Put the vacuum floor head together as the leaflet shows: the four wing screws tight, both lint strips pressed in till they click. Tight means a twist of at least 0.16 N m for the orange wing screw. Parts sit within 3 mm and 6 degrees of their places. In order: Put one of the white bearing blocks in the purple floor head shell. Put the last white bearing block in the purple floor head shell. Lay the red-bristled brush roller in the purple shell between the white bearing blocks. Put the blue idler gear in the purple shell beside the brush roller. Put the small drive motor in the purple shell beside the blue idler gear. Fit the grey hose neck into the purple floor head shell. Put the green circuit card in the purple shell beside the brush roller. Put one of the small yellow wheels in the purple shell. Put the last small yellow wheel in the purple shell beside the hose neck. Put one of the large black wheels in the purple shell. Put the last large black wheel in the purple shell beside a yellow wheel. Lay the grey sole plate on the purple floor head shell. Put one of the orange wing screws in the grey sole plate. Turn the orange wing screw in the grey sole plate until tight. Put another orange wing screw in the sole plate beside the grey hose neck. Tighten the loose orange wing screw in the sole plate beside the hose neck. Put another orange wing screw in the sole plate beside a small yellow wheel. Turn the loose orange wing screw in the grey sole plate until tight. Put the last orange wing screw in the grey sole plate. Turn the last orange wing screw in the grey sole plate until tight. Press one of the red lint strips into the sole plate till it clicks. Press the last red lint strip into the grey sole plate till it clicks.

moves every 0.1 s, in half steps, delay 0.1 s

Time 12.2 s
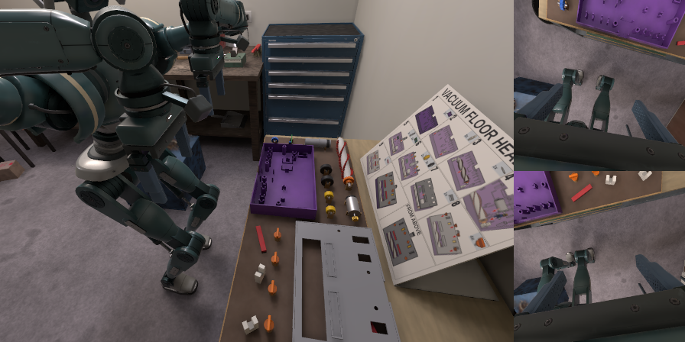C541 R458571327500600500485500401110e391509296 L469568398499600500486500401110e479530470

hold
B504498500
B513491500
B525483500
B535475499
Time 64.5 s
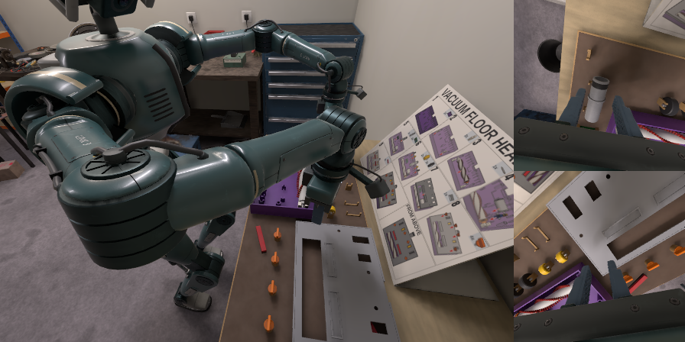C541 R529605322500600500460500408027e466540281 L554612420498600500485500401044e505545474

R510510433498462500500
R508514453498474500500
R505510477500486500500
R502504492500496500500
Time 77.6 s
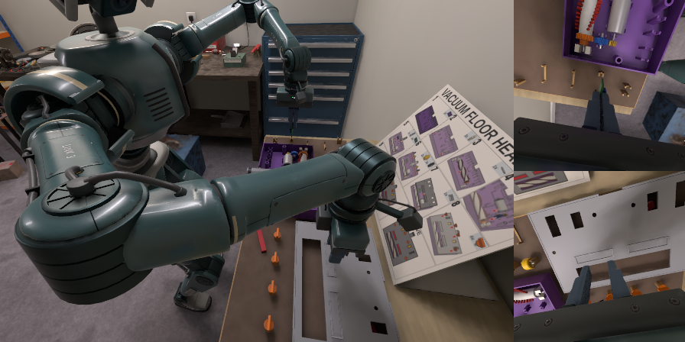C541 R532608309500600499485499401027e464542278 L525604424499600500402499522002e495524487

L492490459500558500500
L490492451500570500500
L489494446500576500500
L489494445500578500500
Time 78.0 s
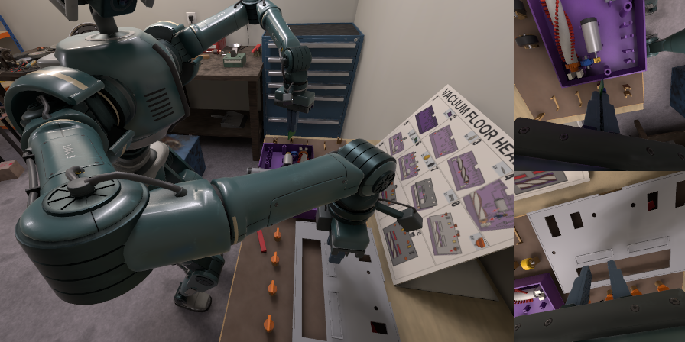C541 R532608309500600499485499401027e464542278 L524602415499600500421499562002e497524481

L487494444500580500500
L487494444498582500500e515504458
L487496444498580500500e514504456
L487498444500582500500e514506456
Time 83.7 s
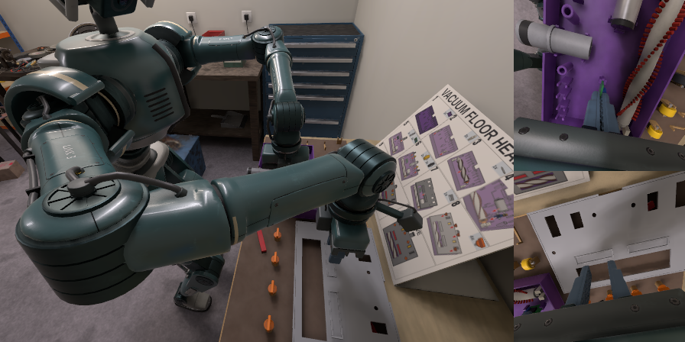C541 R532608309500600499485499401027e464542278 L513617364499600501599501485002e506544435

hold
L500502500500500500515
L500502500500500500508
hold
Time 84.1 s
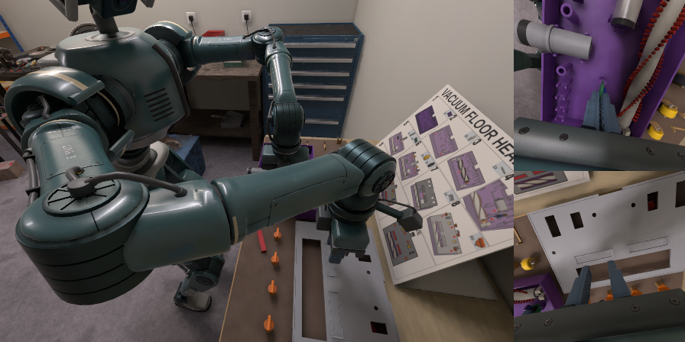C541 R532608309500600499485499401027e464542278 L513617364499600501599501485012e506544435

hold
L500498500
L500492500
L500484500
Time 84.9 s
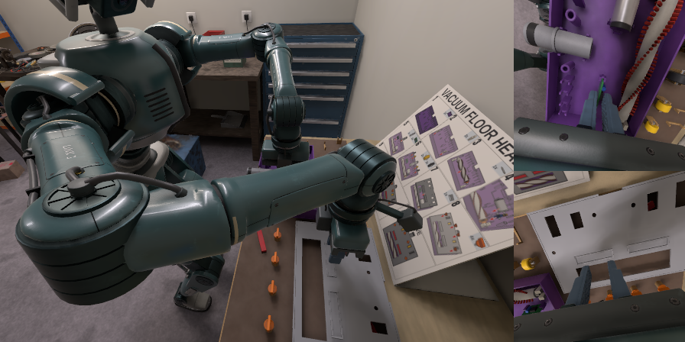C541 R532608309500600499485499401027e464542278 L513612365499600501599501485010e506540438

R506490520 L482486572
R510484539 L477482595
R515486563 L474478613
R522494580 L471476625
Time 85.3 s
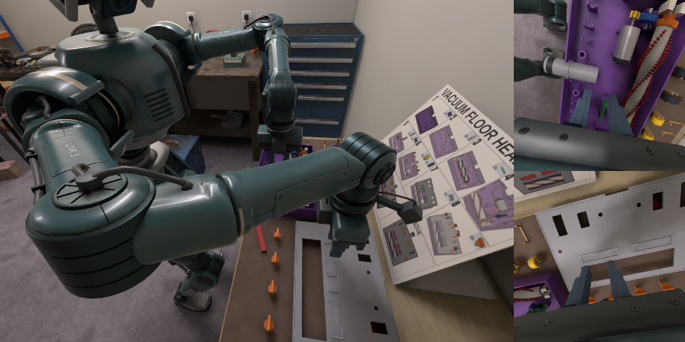C541 R533606314500600499485499401027e467541282 L509608381499600500599501485034e507536457

R525504593 L471474627
R528512598 L468474628e460478627
R525518591 L468474628e447480624
R520522576 L468474628
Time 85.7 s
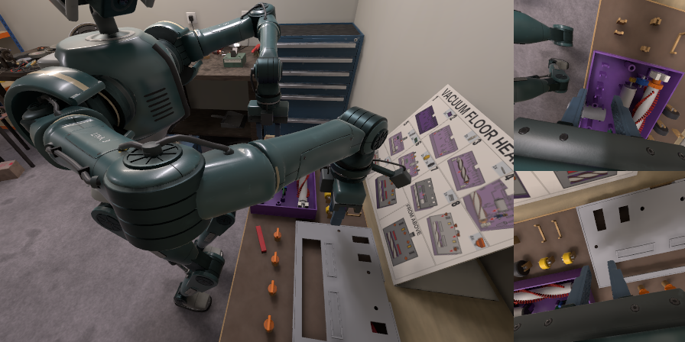C541 R539607334500600499485499401027e478542294 L502603408499600500599501485040e499532484

R513526554 L471474627
R510526537 L471474627502498500500
R504516517 L471474627
R501506504 L468474628
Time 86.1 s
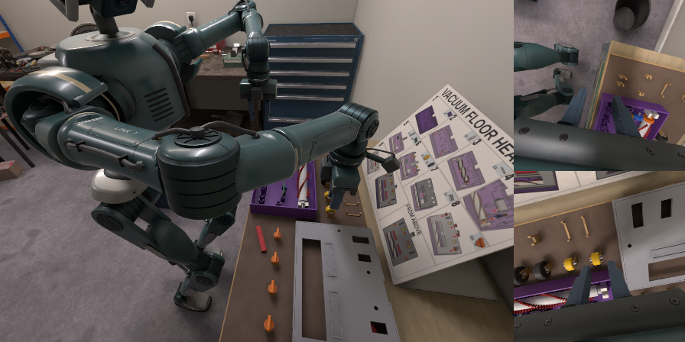C541 R541612345500600499485499401027e482544300 L496597434499600500599501485040e479535510

L469474626
L471474625
L474478613
R500500500 L478482593504500501500
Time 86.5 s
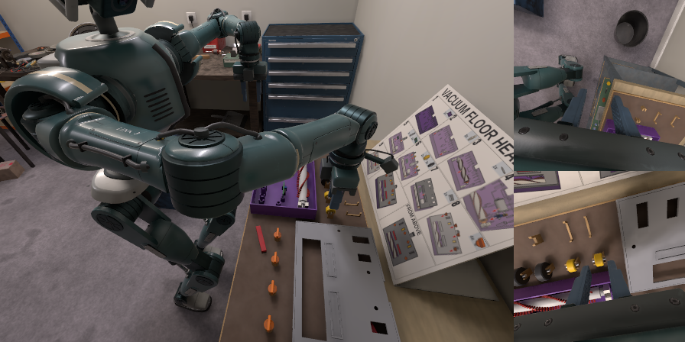C541 R541612345500600499485499401027e482544300 L490592458499600500599501486040e457543524

L485486568
L492490545
L497494524
hold
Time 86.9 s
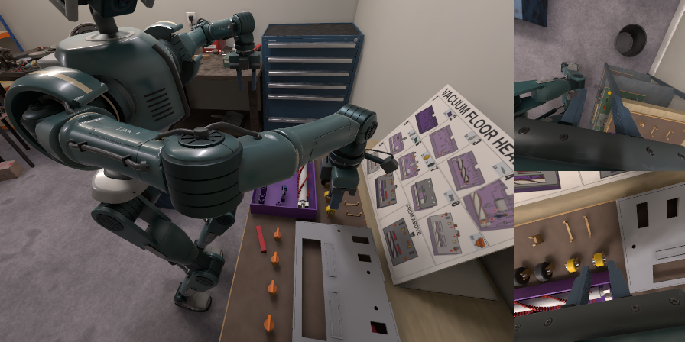C541 R541612345500600499485499401027e482544300 L486589473499600500599501485040e440552528

hold
R500502500 L500500500500500500500
R500514500
R500526500
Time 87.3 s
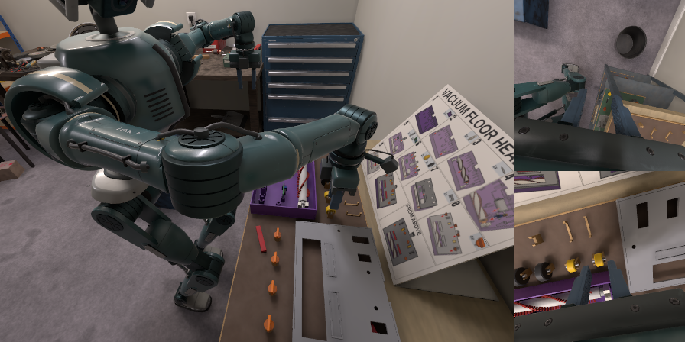C541 R541613345500600499485499401027e482545300 L486589474499600501599501486040e440552528

R500528500
R500524500
R500516500
R502510500500500500482
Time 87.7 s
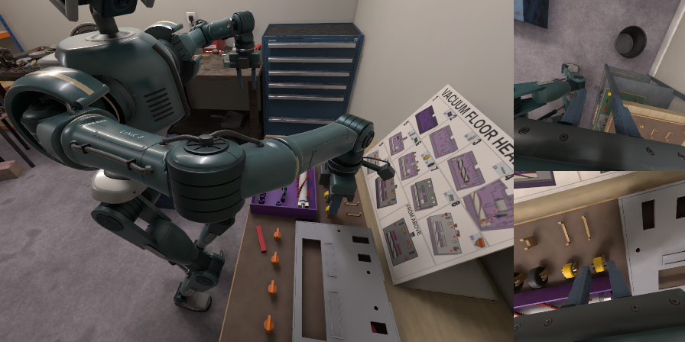C541 R541618345500600499485499401027e482547300 L486589474499600501599501485040e440552528

hold
R500502500
hold
hold
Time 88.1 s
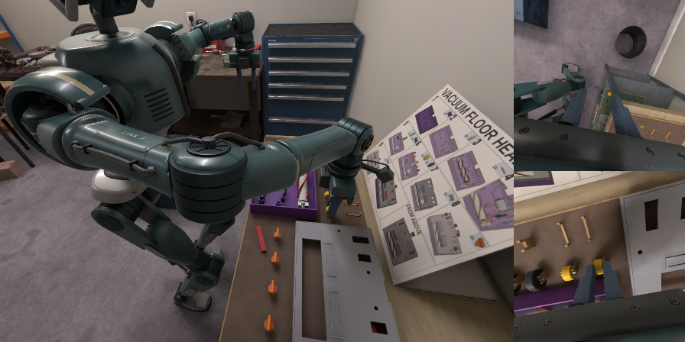C541 R541619345500600499485499401013e482548301 L486589474499600501599501485040e440552528

hold
R500486500
R500470500
R498448500e497470497
R496440501e493464494
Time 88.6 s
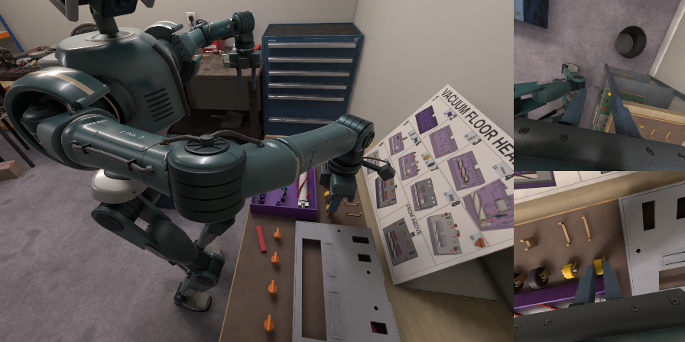C541 R541615345500600499485499401013e482545300 L486589474499600501599501485040e440552528

R482448508
R461466518
R438480532
R419484542
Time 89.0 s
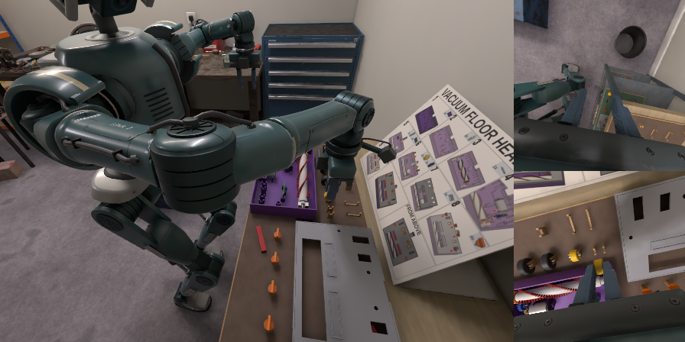C541 R536605347501600499485499401013e479539297 L486589474499600501599501485040e440552528

R404490549
R393494553
R397500549e491486492
R406506547e496484499
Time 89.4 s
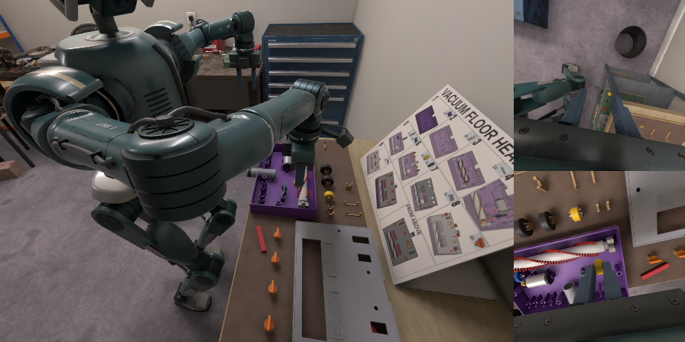C541 R518603356501600499485499401013e477537294 L486589474499600501599501485040e440552528

R426510537
R445514529502500500500
R465518519
R479522510
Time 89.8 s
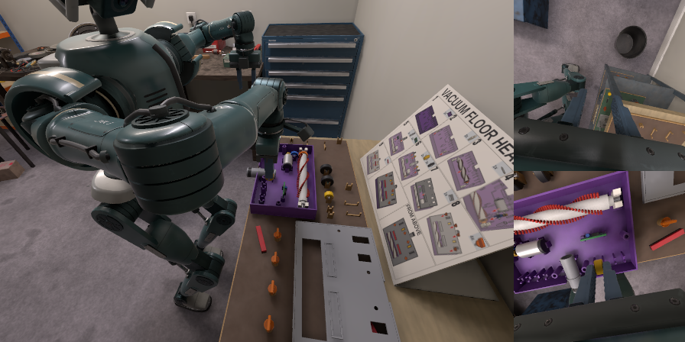C541 R501605364501600500485500401013e477535294 L486589474499600501599501486040e440552528

R491522504
R498522502
R500518500
R502512500
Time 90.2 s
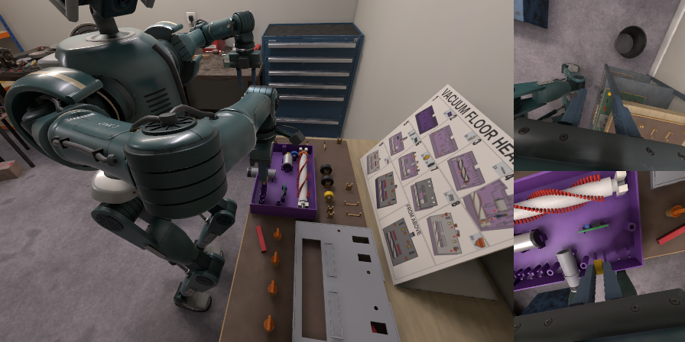C541 R498610366500600500485500401013e478538295 L486589474499600501599501485040e440552528

hold
hold
R500500500
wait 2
R500502498
R500506498
R500508498
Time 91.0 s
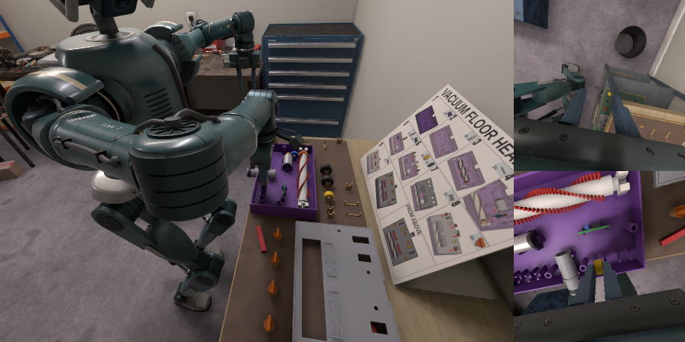C541 R499611366500600501485501401013e478538295 L486589474499600501599501485040e440552528

R500500500
hold
R500500500
hold
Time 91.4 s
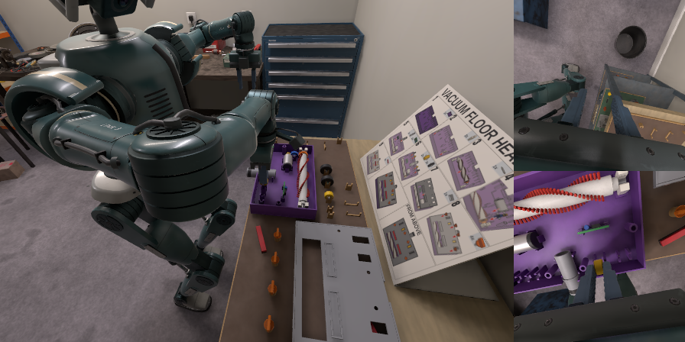C541 R499611365500600501485501401013e478538295 L486589474499600501599501486040e440552528

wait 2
R500498498
hold
R500496500
hold
R500500500
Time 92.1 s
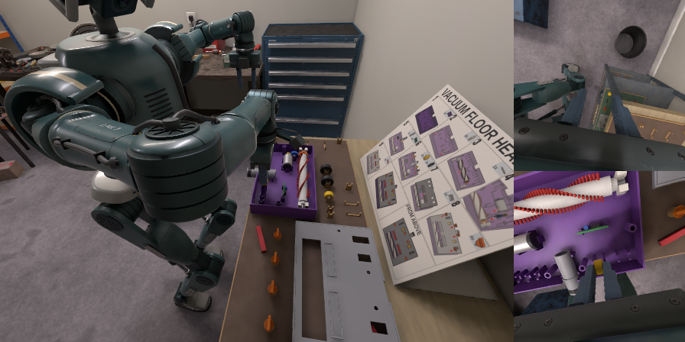C541 R499611365500600501485501401013e478538295 L486589474499600501599501485040e440552528

R500504498
hold
hold
R500500500498500500500
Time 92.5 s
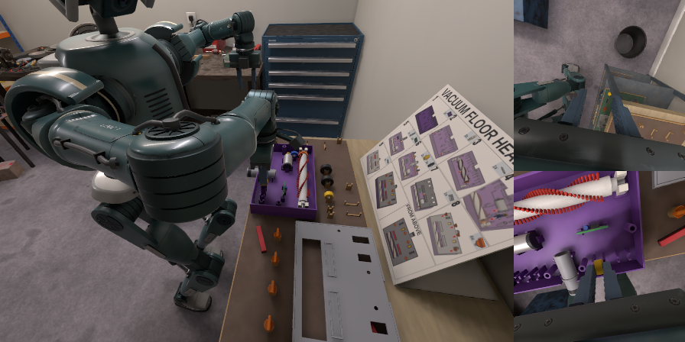C541 R499611365500600501485501401013e478538294 L486589474499600501599501485040e440552528

hold
hold
hold
R500502500
R500506500498500502500
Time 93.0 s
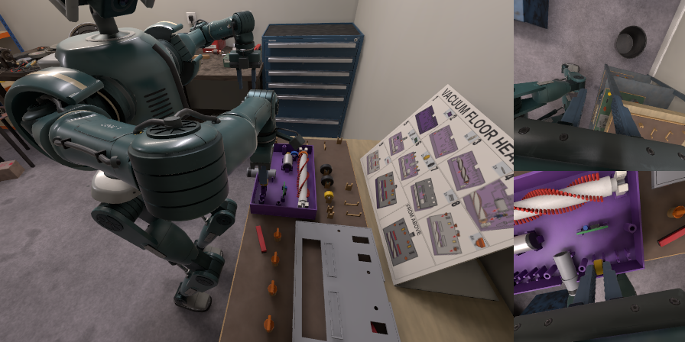C541 R499611365501600500485500401013e478538295 L486589474499600501599501485040e440552528

R498508500
R498508500
R500506500
R500508500
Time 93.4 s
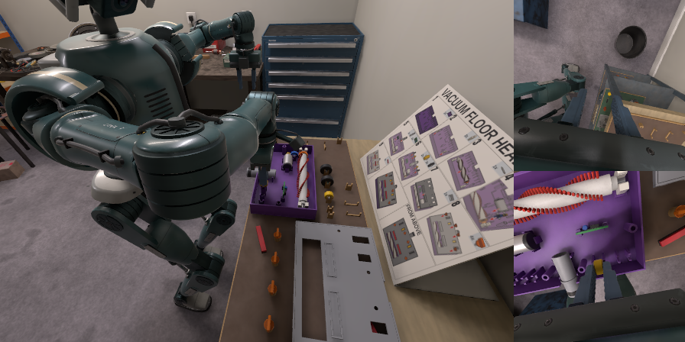C541 R498613365500600499485499401013e479539296 L486589474499600501599501485040e440552528

R500510500
R500510500
R500510500
R500508500
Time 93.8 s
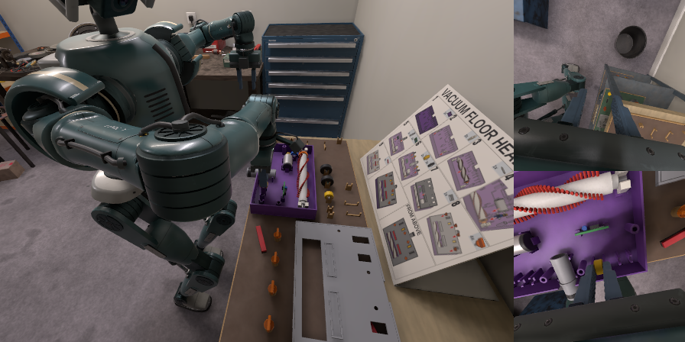C541 R499615365500600499485499401013e479540296 L486589474499600501599501485040e440552528

hold
R500500500
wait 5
R500500500500500500514
R500500500500500500507
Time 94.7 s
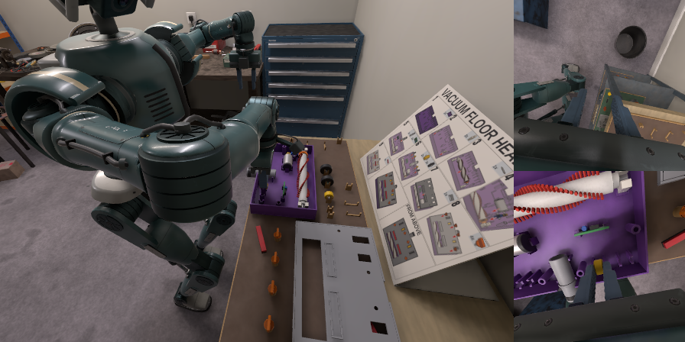C541 R498615365500600499485499401016e479540296 L486589474499600501599501485040e440552528

hold
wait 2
R500488500
R500474500
R517468498
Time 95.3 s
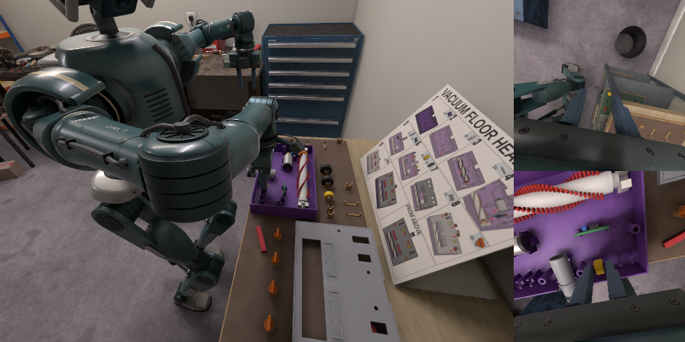C541 R499613365500600499485499401020e479539296 L486589474499600501599501485040e440552528

R539472492500500500507
R568476488
R592482483
R611490481
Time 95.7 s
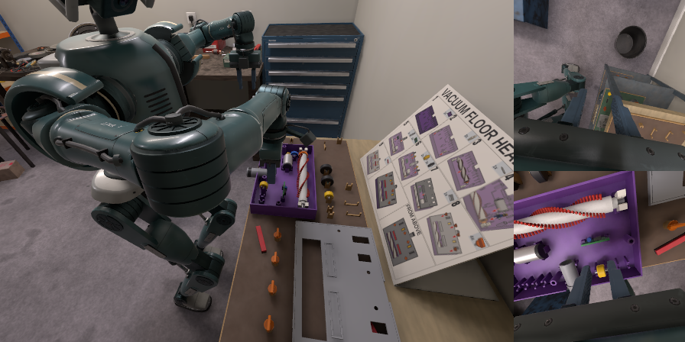C541 R509608363500600499485499401027e479538297 L486589474499600501599501485040e440552528

R622496477
R615504478
R600510481502500498500
R579518486
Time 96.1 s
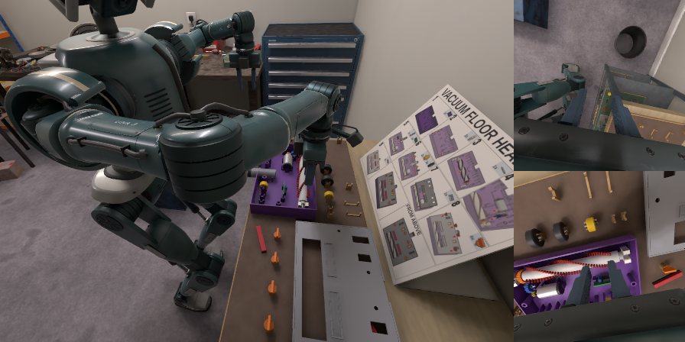C541 R531607359499600498485498401027e483541303 L486589474499600501599501485040e440552528

R553524491
R528518496
R511508498
hold
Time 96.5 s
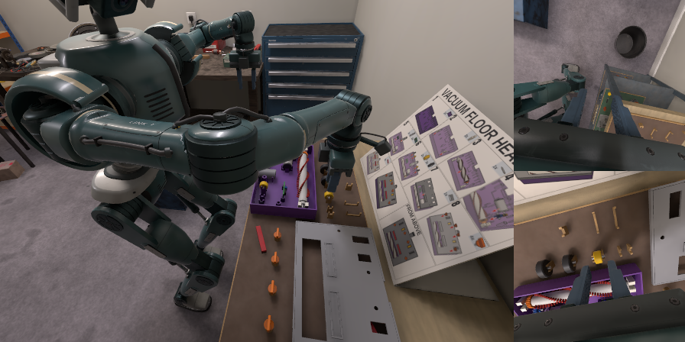C541 R543611357500600499485499401027e486545309 L486589474499600501599501485040e440552528

hold
R502516500e503502505
R504530501e501508504
R502534500500498500500
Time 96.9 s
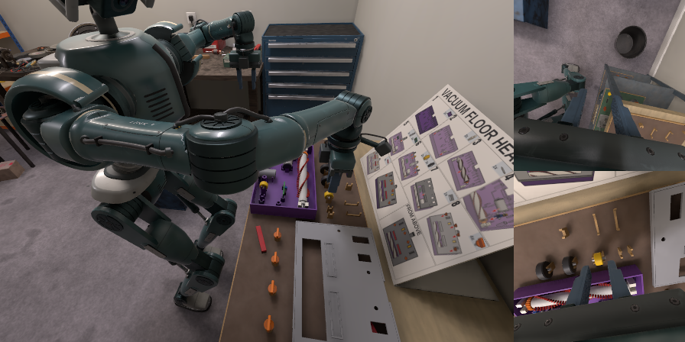C541 R543613357500600499485499401027e487546310 L486589474499600501599501485040e440552528

R500528500
R500520500
R500514500500500500482
hold
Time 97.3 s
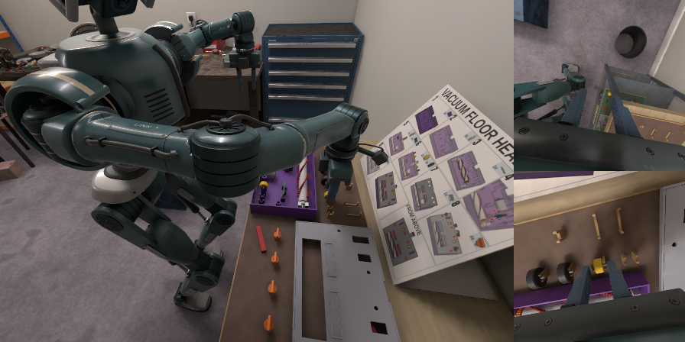C541 R544618357500600499486499401027e487548310 L486589474499600501599501485040e440552528

hold
R500502500
hold
hold
R500486500500500500496
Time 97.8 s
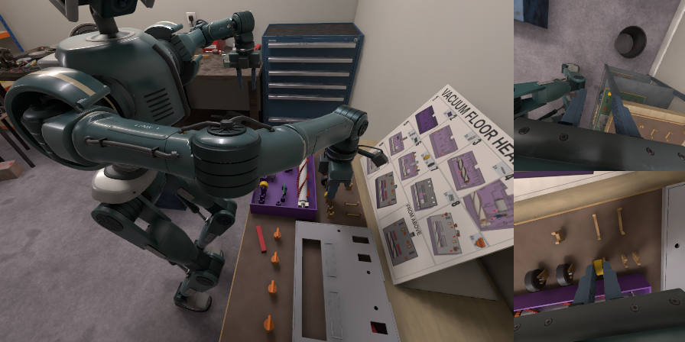C541 R544619357501600499486499401013e487548310 L486589474499600501599501485040e440552528

R500466500500500500504
R500442500
R496432501
R485446513
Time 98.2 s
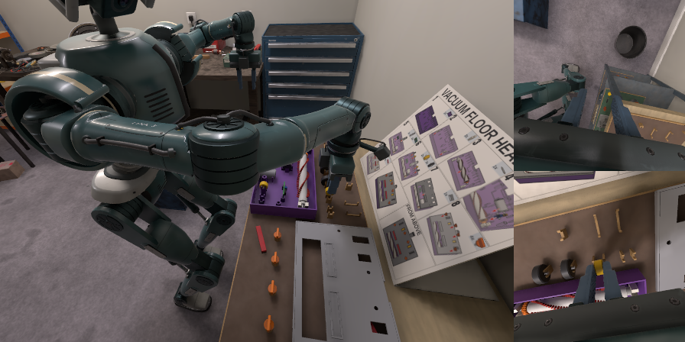C541 R544613357501600499486500401013e486545310 L486589474499600501599501485040e440552528

R472466527
R455480546
R442484561
R429488573
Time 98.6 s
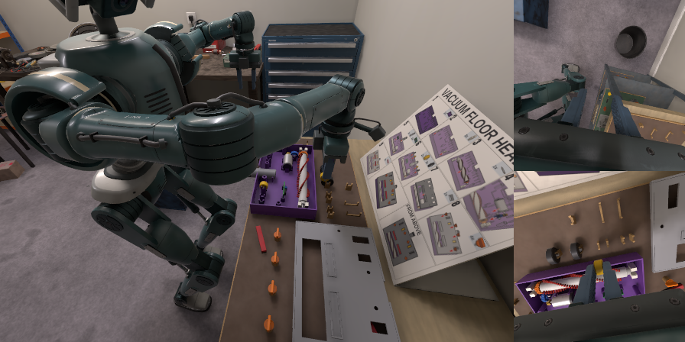C541 R538604363501600499485499401013e486540309 L486589474499600501599501485040e440552528

R422492577
R419498581e506480528
R419500583e508480537
R424502578500502500500e510490539
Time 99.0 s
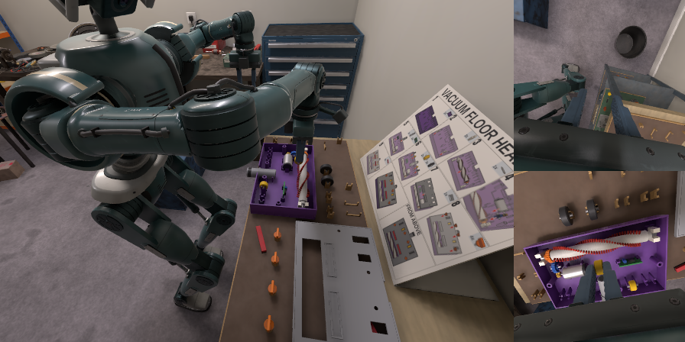C541 R520602381501600499485500401013e487535315 L486589474499600501599501485040e440552528

R432506567e510500537
R445510554e508500530
R458512542
R476516527
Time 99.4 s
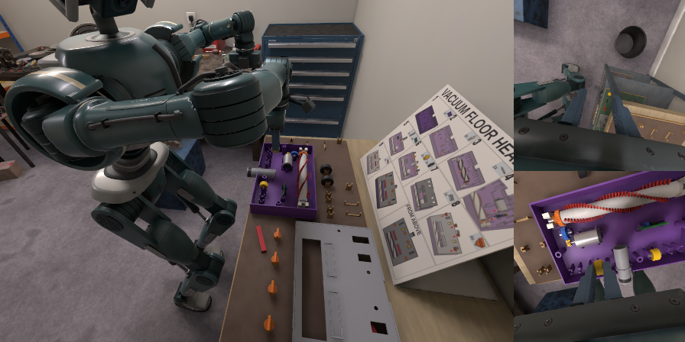C541 R506604394501600500484500401013e489535323 L486589474499600501599501485040e440552528

R486522515
R495526505502500500500
R498528502
R500522498
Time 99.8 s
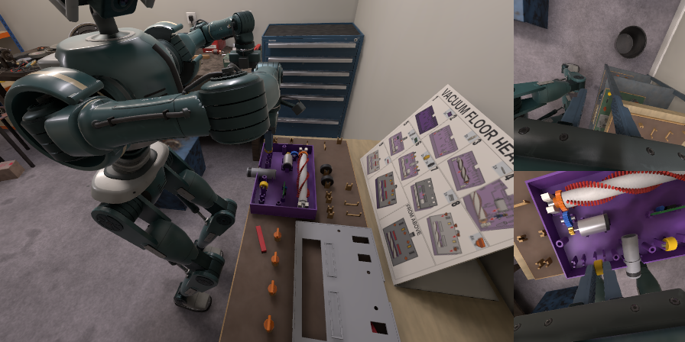C541 R504609397501600500485500401013e490538324 L486589474499600501599501485040e440552528

R502514500
R500506500
R500502500
hold
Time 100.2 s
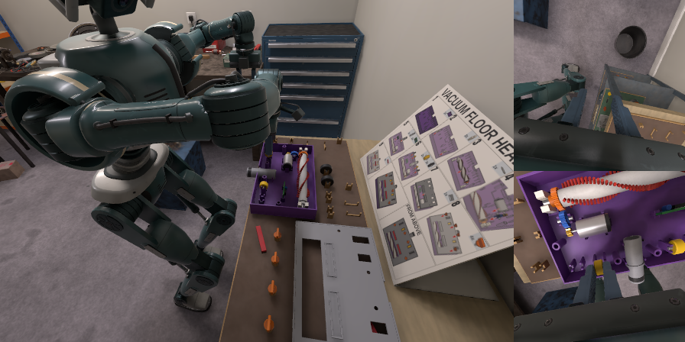C541 R504611397501600500485500401013e490539324 L486589474499600501599501485040e440552528

hold
R500502500
R500504498
R500506498
R500508498
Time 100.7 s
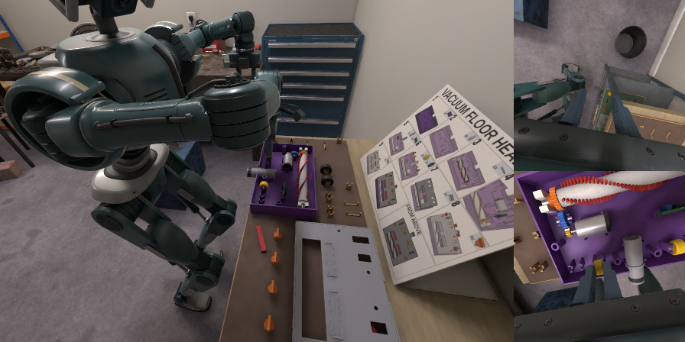C541 R504612397501600500485500401013e490540324 L486589474499600501599501485040e440552528

R500508500
R500508500
R500508500
R500510500
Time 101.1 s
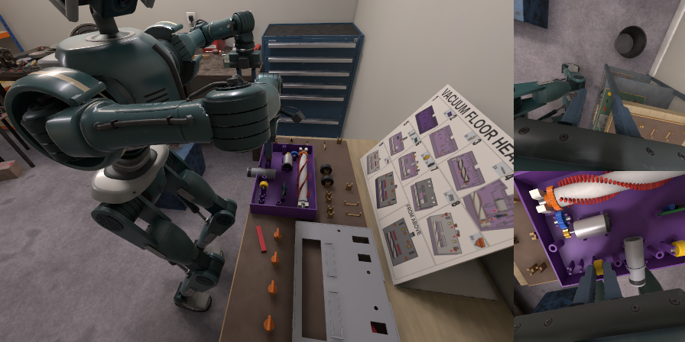C541 R504614397501600500485501401013e490540324 L486589474499600501599501485040e440552528

R500510500
R500508500
hold
R500502500
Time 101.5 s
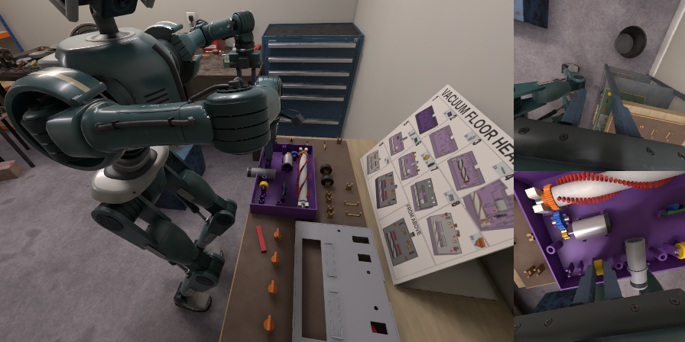C541 R504615397501600500485501401013e490541324 L486589474499600501599501485040e440552528

hold
hold
R500502500500500500514
R500502500500500500507
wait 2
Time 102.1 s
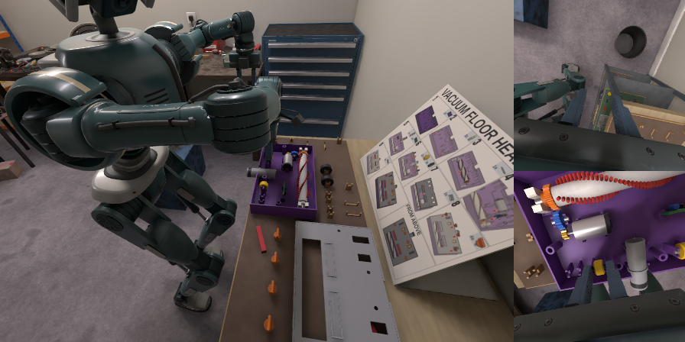C541 R504616397501600500485500401020e490541325 L486589474499600501599501485040e440552528

R500492500
R500478500
R511468496
R531468490
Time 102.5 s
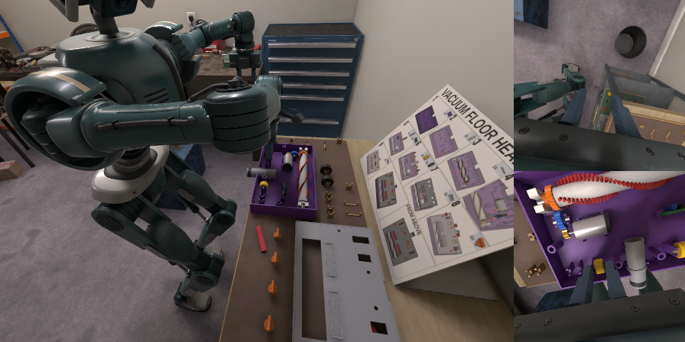C541 R504614397501600500485500401020e490540324 L486589474499600501599501485040e440552528

R559474482500500500507
R583480477
R602488471
R618494466498500500500
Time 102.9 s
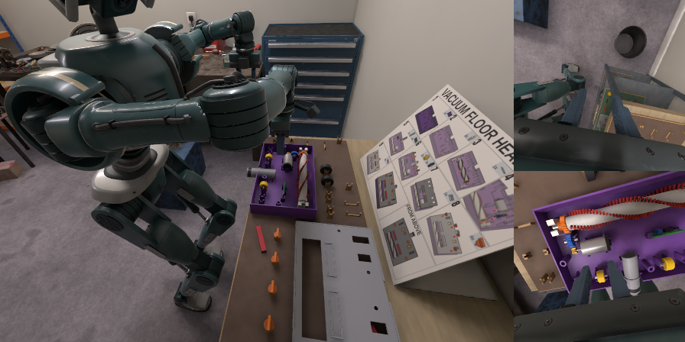C541 R518607393501600500485500401027e490540324 L486589474499600501599501485040e440552528

R618500466
R602508471
R583516475
R559524484
